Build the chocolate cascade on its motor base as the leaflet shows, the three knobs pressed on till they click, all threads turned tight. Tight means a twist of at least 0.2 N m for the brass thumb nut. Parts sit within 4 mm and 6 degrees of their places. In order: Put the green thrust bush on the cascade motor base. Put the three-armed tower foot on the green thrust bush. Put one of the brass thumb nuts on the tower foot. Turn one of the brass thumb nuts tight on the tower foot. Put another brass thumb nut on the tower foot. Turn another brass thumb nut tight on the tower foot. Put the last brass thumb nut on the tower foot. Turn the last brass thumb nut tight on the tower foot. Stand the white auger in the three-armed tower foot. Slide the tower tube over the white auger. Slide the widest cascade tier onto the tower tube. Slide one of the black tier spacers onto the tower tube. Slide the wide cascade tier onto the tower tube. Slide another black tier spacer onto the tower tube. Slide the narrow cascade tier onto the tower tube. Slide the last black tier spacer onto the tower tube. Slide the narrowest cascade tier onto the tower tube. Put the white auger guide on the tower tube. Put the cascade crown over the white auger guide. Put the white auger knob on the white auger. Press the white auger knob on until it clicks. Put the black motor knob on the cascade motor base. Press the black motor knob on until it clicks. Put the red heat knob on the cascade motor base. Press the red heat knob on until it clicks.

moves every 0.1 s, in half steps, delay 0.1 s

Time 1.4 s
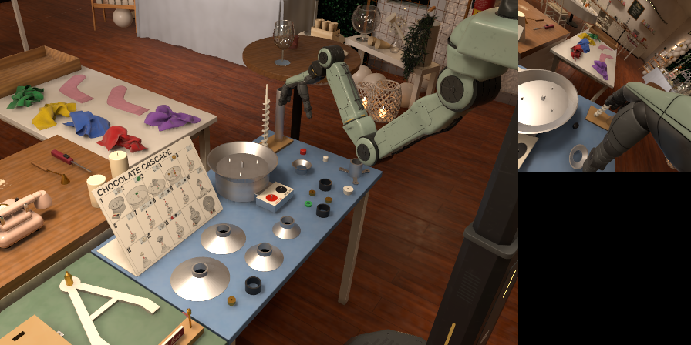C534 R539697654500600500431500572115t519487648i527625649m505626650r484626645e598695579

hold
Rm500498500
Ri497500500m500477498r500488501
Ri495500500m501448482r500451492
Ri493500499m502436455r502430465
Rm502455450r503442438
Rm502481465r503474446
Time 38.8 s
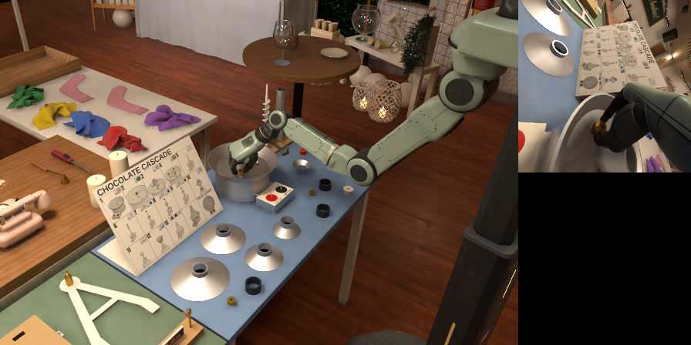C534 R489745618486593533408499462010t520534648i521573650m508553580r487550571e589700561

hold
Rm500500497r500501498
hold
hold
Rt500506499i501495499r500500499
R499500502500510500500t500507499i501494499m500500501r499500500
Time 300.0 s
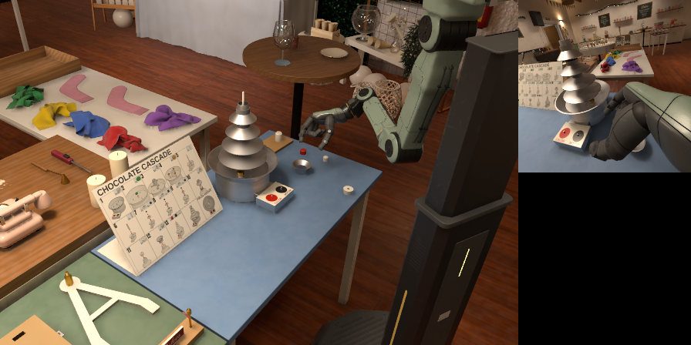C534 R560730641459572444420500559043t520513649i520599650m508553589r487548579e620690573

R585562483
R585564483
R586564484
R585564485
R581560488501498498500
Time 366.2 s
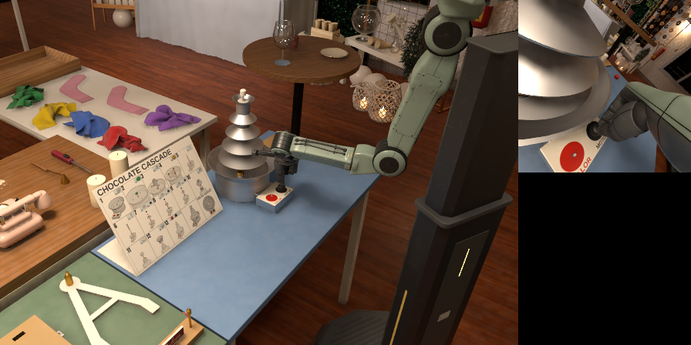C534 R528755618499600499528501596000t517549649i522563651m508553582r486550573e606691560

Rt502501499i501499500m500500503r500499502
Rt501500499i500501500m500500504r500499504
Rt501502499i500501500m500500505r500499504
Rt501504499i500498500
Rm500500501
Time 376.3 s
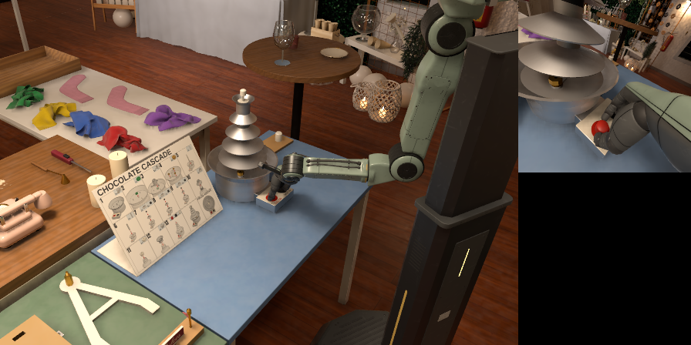C534 R519760604469595509528500596016t519531648i521579650m508553577r486551568e616692556

R501476498m500498507r500498509
R504466498i500501500m500498505r500499507
R502474497m500499504r500500505
R501490498m500500503
Rm500501502
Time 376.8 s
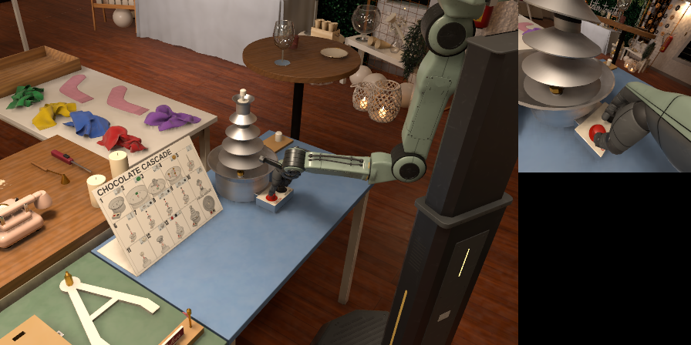C534 R520754604469595509528500596016t519531648i520582650m508550586r486548578e618692556

Rm500501502r500500501
Rt500501500i500499500m500502503
Rt500504500i500495500
R499500502
R499502502t500504500i500495500
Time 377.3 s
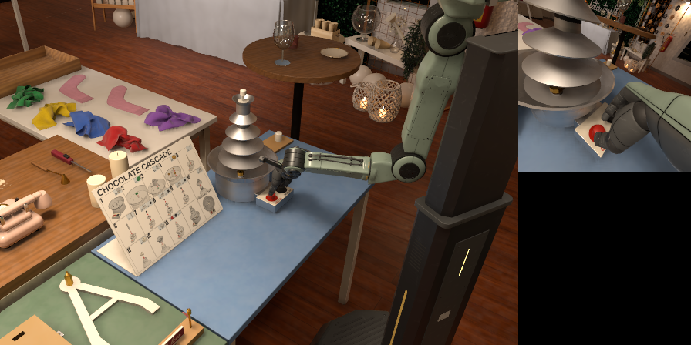C534 R520754604469595509528500596012t519534648i520578650m508553590r486548580e618692556

R498504499t500504500i500495500
R498504499i501495500
R500504500t500504500i501495500
R502504501t500504500i501495500
R500504500t500504500i500495500
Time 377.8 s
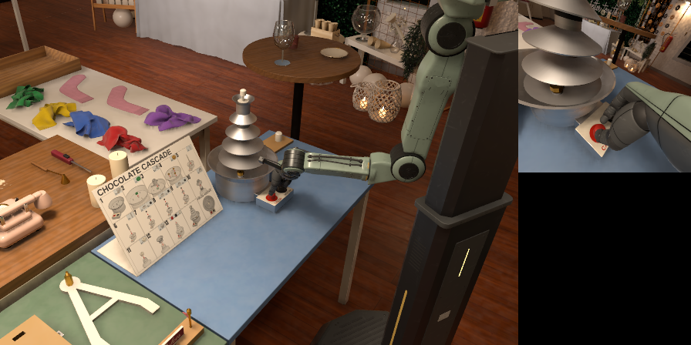C534 R520755604469595509528500596003t519540648i522571650m508553590r486548580e617692556

R500506500t500504500i500495500
R500506500t500504500i501495500
R500508500t500504500i501495500
R500508500t500504500
R501510498t500504500
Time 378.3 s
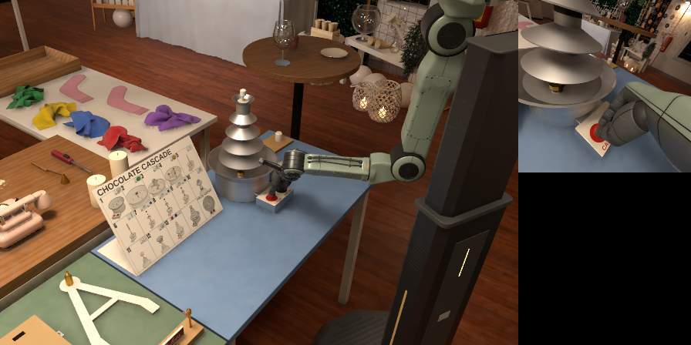C534 R520756604468594509528500596000t520546649i522564651m508553590r486548580e617692556

R499514497t500504500
R498516499t500502499i500495498
R500516500t501509497i502487496m500500497r500500498
R501518498t502516494i503480493m500499496r500500496
R499520497t502519493i504479492
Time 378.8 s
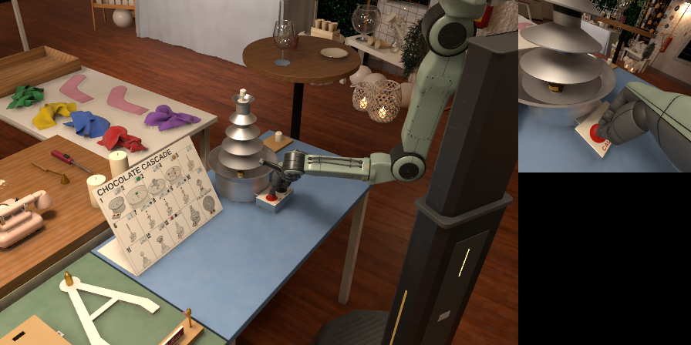C534 R520757605468594510528500596000t520546649i522563651m508553588r486548578e617692556

R499522497m500500496r500500496
R498502499498500499500m500500496r500500497
Rm500500496r500500497
Rt502519493m500500496r500501497
Rm500500496r500501497
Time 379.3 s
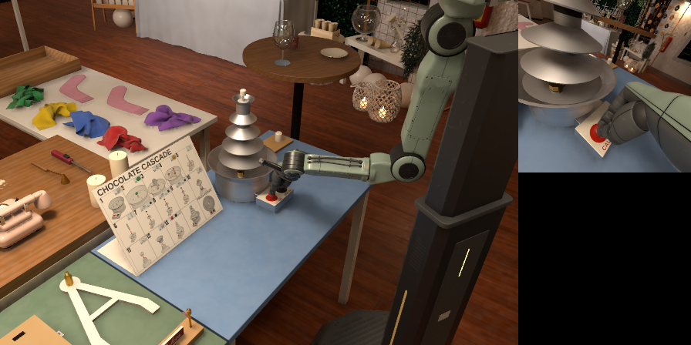C534 R519756604469594509528500596000t519548648i523560650m508552581r486549572e617692556

Rm500500496r500501497
Rm500501497r500501497
R499502497
R501496498498500499500m500501499r500502498
R500494500m500501499
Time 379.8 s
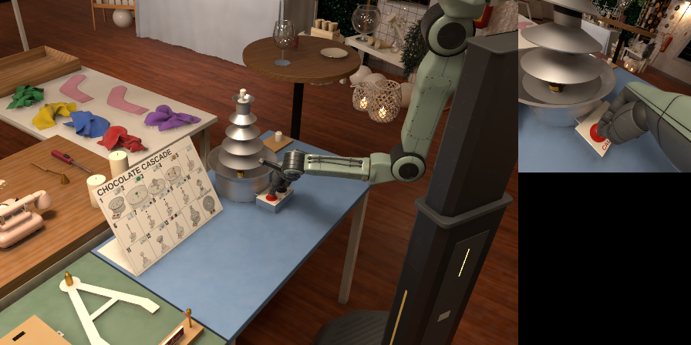C534 R520756604469595509528500596000t519548648i523561650m508553577r486551568e617692556

R500494500
hold
hold
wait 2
Rt502515495i503486495m500500499r500501499
Rt501507498i501494498m500501497r500501497
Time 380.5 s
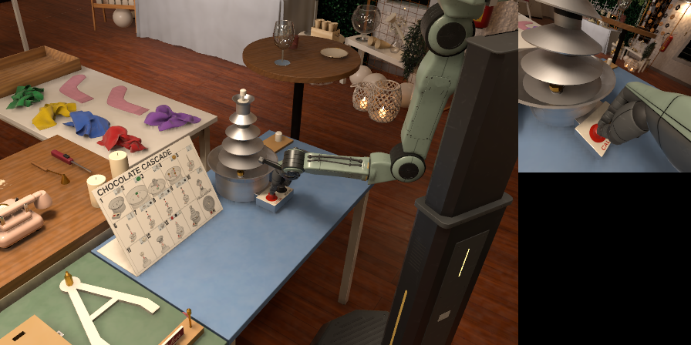C534 R520755604469595508528501596000t519548648i523561650m508554576r486552567e617692556

Rt501501499i500499499m500500499r500500499
Rt500501499i499501500m500499504r500498504
Rt500501499m500498508r500497507
Rt500504499i500501500m500499508r500498507
hold
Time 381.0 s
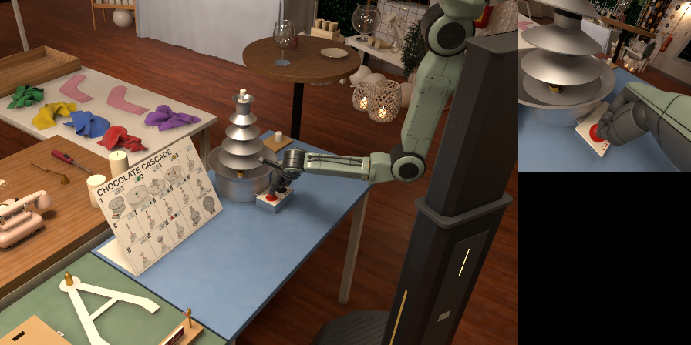C534 R520755604469595508528501596000t519545648i524560650m508553581r486550572e617692556

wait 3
Ri500502500r500500501
hold
Rt500504498
Rm500500501
hold
Ri500502500m500499500
R501492498t500498500i499508502
R502478497t500482502i498524504m500500503r500499503
